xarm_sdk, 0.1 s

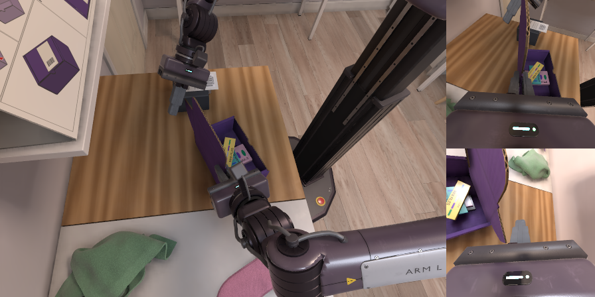R 472 -142 162, 57 39 -73, 82 -26 50, 0. L 433 54 148, -5 -82 -57, -100 6 0, 6. Base. Camera 548 241 668, -24 -40 -88, -89 46 4
right.set_servo_cartesian([472.3, -142.2, 161.7, 145.3, -28.1, 90.4])
right.set_gripper_position(0)
left.set_servo_cartesian([432.7, 53.5, 148.1, -179.9, -55.4, -93.5])
left.set_gripper_position(47)
base.move(0.0, 0.0, 0.0)

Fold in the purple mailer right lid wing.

right.set_servo_cartesian([439.2, -144.9, 158.6, 145.1, -28.1, 90.3])
left.set_servo_cartesian([432.1, 53.6, 147.4, -179.7, -55.2, -93.7])
left.set_gripper_position(0)
base.move(0.1, -0.1, 0.0)
